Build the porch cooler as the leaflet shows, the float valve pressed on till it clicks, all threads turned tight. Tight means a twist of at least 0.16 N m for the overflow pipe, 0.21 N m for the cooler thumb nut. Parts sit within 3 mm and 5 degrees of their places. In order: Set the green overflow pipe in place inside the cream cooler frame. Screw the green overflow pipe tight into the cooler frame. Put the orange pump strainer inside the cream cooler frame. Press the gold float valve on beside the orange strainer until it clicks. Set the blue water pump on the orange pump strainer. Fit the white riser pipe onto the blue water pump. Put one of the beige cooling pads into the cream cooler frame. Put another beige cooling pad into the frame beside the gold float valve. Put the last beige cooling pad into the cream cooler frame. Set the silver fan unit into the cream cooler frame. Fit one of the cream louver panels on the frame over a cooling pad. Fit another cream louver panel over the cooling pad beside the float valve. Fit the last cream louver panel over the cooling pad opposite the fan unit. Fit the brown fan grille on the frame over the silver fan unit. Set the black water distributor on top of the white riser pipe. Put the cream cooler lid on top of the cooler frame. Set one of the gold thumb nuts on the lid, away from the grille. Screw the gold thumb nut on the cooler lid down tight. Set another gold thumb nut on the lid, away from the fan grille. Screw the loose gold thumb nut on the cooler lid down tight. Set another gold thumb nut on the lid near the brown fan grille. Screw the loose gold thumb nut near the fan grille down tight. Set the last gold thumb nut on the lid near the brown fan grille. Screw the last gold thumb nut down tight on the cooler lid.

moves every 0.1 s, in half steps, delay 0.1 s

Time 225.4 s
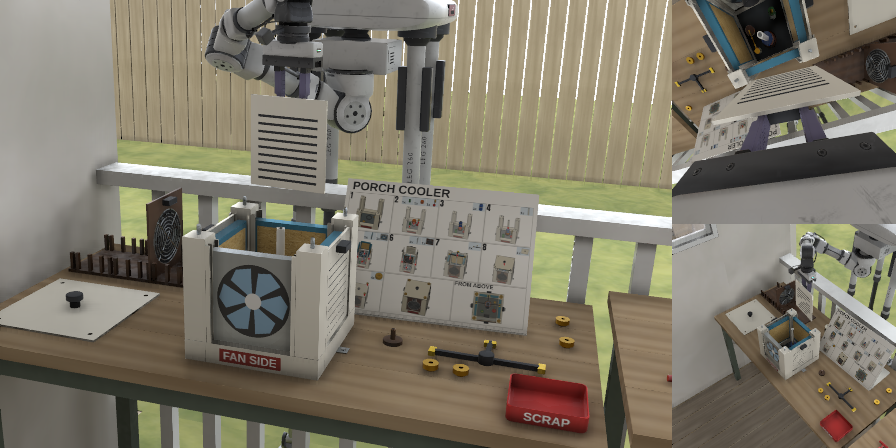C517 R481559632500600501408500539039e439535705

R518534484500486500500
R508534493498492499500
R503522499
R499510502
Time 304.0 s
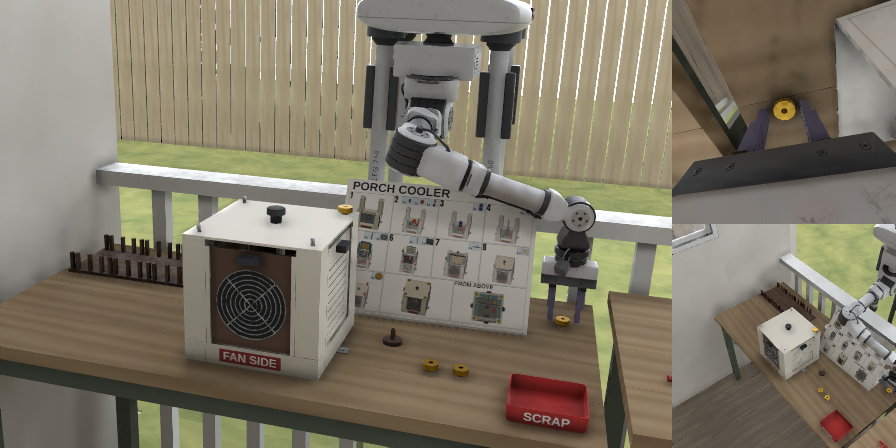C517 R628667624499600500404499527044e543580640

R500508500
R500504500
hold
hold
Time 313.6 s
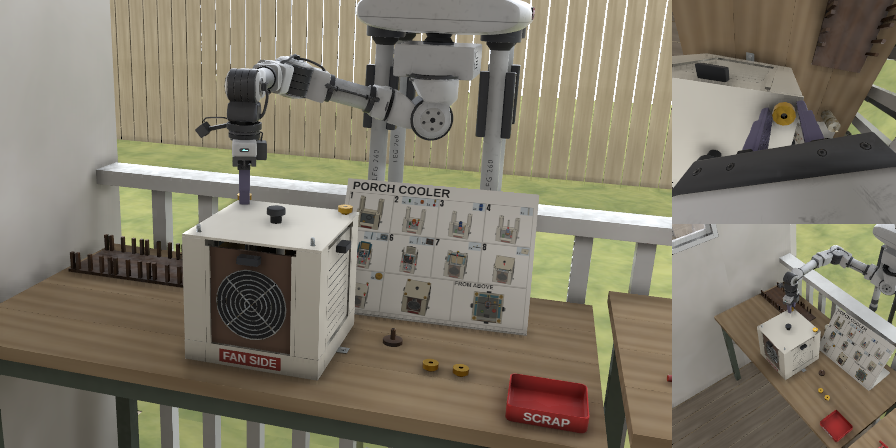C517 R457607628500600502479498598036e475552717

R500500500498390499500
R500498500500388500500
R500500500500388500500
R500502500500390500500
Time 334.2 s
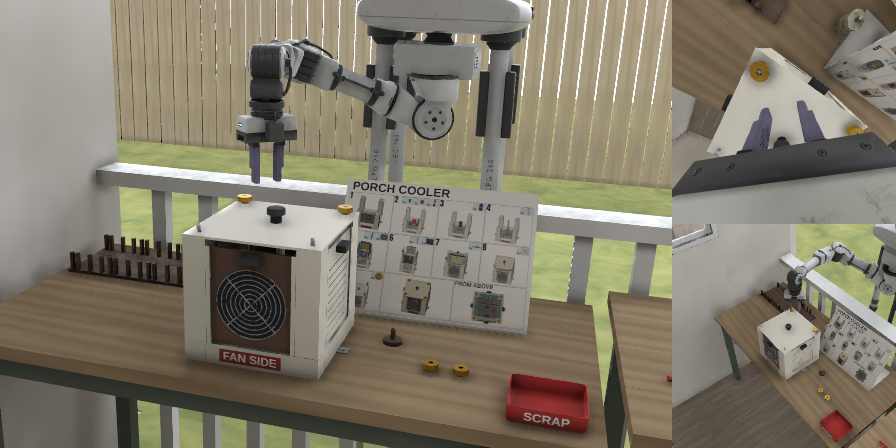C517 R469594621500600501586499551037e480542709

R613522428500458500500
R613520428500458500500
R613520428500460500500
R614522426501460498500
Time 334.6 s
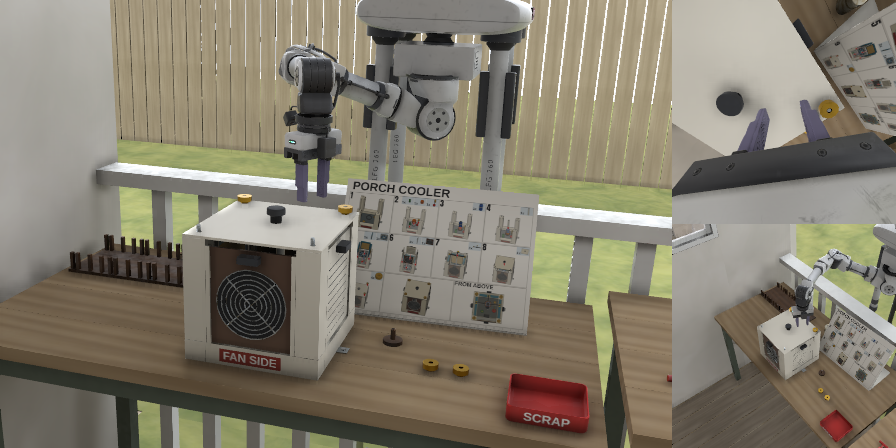C517 R495599604500600501564499577044e484544694

R614522426499460497500
R614522426498458499500
R613520428497458501500
R613522428500460500500
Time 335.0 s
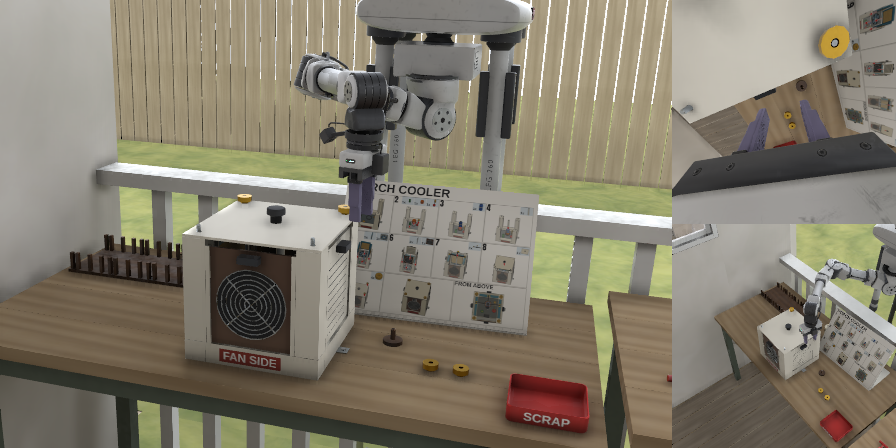C517 R516603591500600501543499590044e494548676

R611524427500460500500
R608532430498460499500
R589558443498468499500
R562586460498478499500
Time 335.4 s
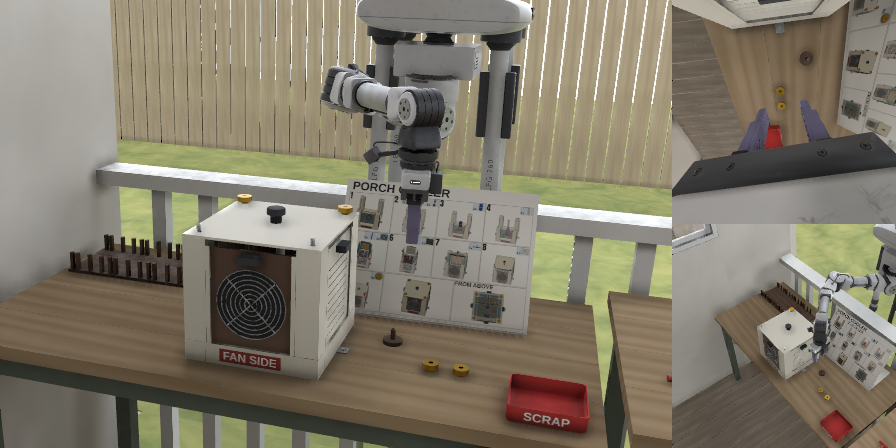C517 R539608576499600502515498599044e509553659

R529616478
R510628493498496499500
R500634500
R500628500
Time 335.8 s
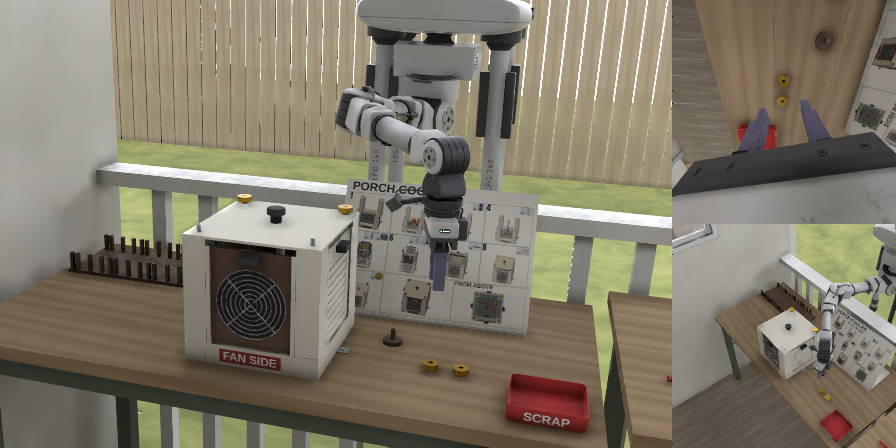C517 R550630569500600501501499600044e515564652

R500610500
R500586500
R497554501
R500528500
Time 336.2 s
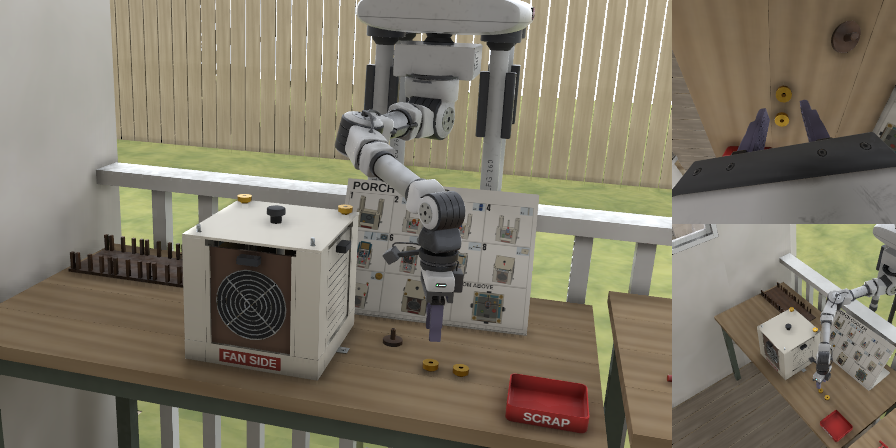C517 R550651569500600501501499600044e516576651

R500512500
R500508500
hold
hold
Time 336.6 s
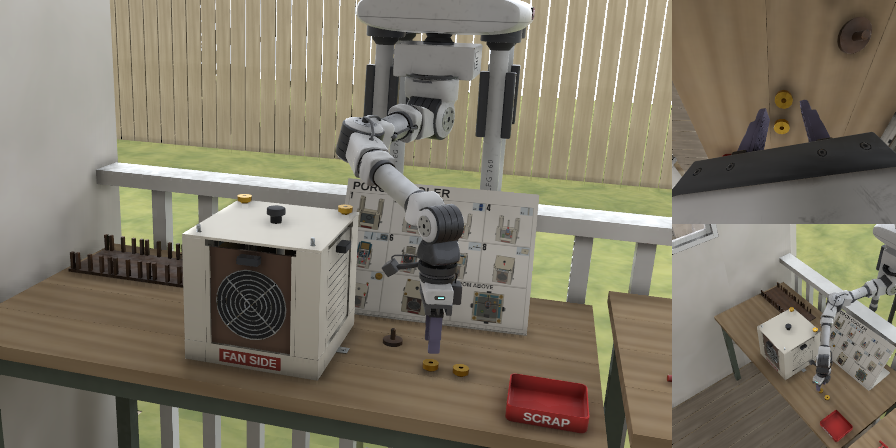C517 R550657569500600501501499600044e516578651

hold
R500518500
R500538500
R500550500
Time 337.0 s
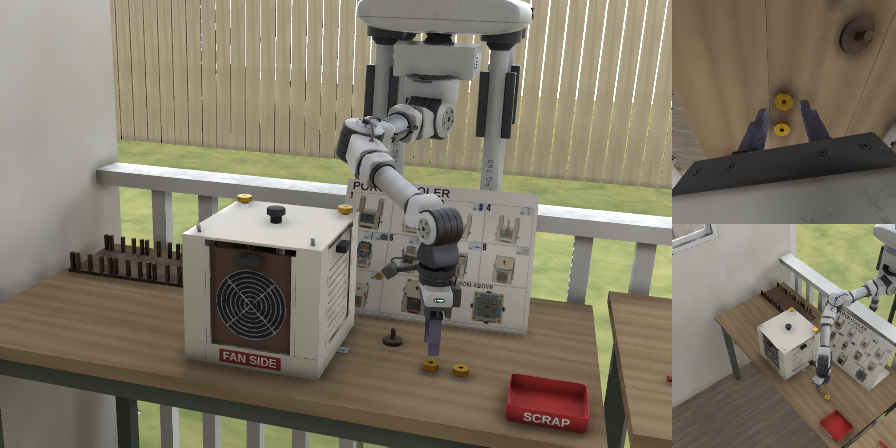C517 R550658569500600501501499600044e516579651

R501544498
R500532500
R500518500499500502479
R500508500
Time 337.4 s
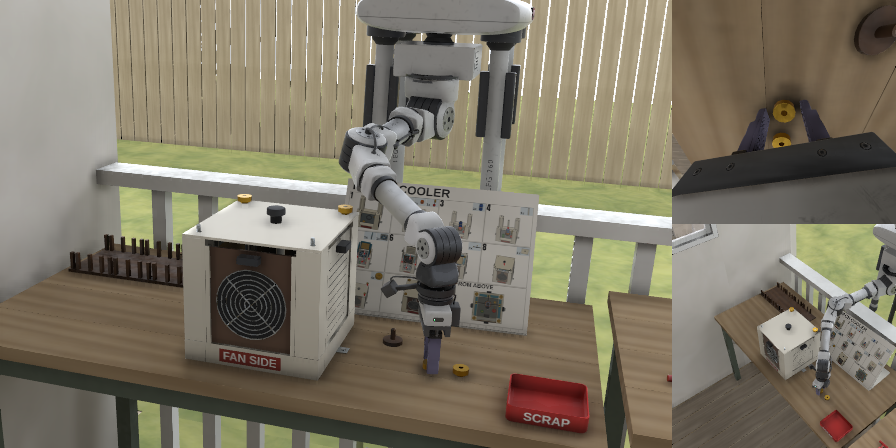C517 R550668569500600501501499600044e518583650

R500504500
hold
hold
hold
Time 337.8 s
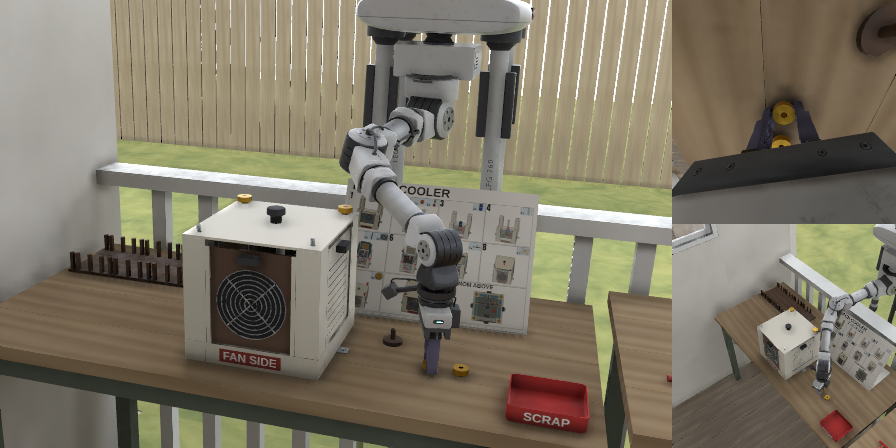C517 R550669569499600500501500600029e518584650

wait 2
R500476500
R496446500500498500500
R486408498500490500500
R475388498500480500500e477448512
R460380495500466500500e476446515
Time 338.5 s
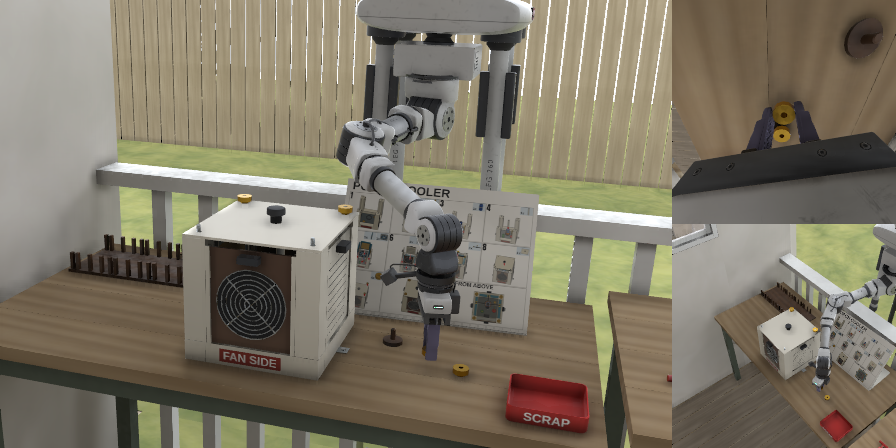C517 R549662569499600500500500600029e516578651

R444386493497454501500e475446517
R428394490497442503500e477450518
R415400488497434503500e478456519
R410406490498428504500e481466518
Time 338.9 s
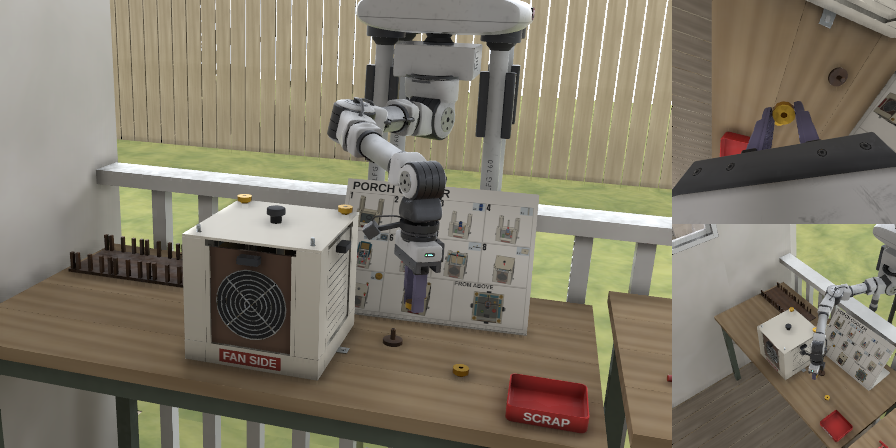C517 R538635568498600498468501595029e511567654

R408406490498426505500e486466516
R409408488496426505500e492464514
R409408488496426505500
R413412489497428507500
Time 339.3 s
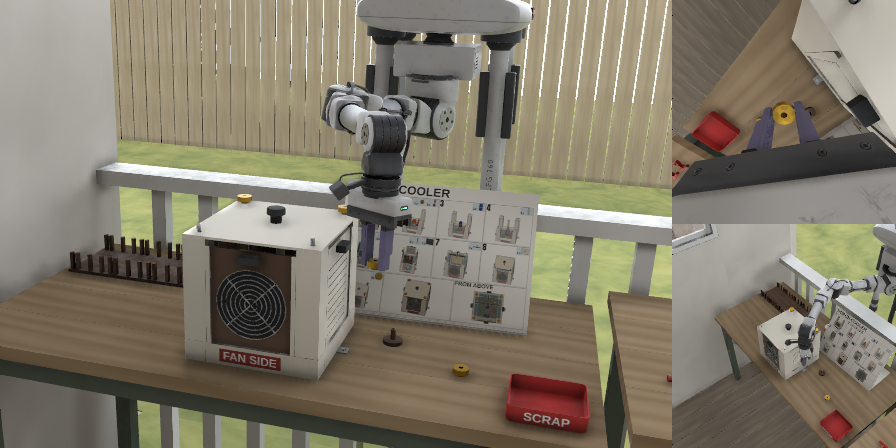C517 R520616565498600496426501567029e508560658

R419418490499432508500
R430428490499442508500
R441440491498450505500
R450452493498460505500
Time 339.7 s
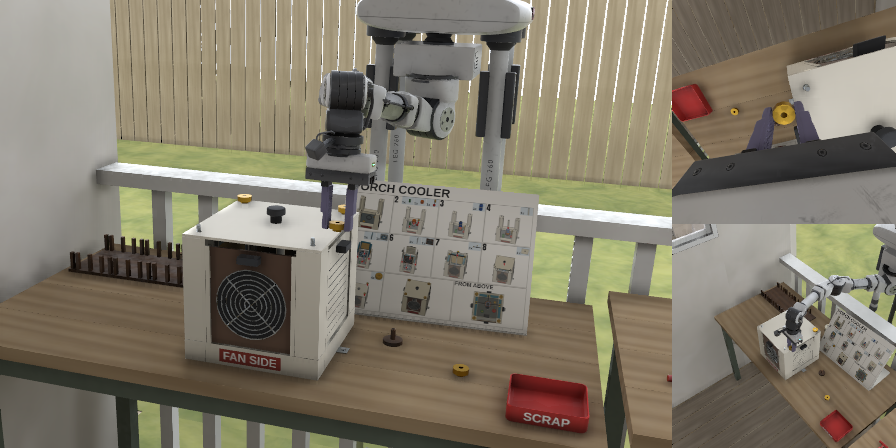C517 R503599563497600493404499527029e511554657

R463466494498468504500
R475490498501480503500
R486512498501488503500
R494522499499494502500
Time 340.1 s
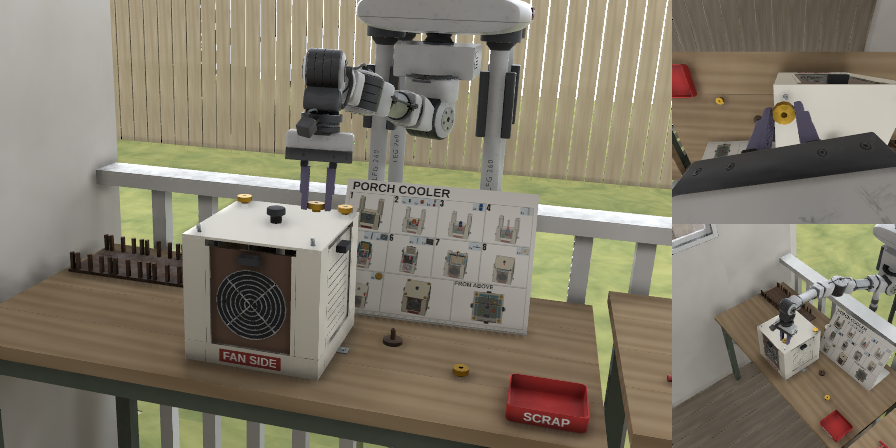C517 R495592562496600491400497504029e516552654

R498518499
R500510500
R501506498
hold
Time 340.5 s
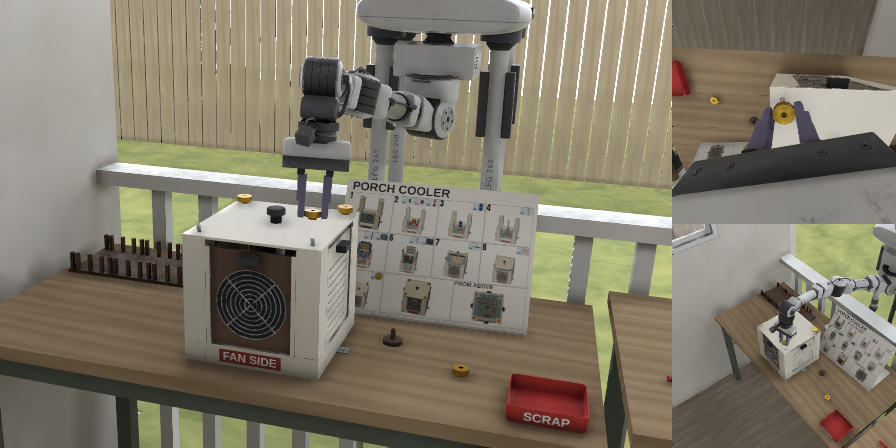C517 R494595562496599491400496501029e514554655

R500502500
hold
hold
R500516500503500499500
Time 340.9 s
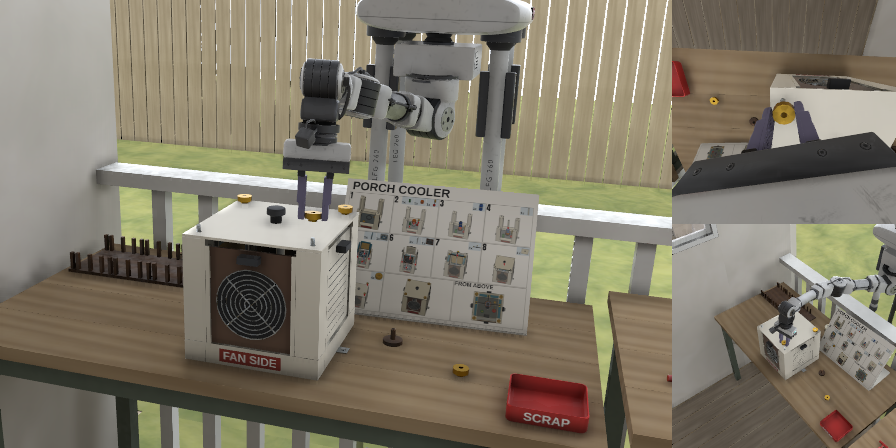C517 R494596562496599491400496501029e513554655

R500532500503500497500
R502538501503500497500
R499530502503500499500
R499524502
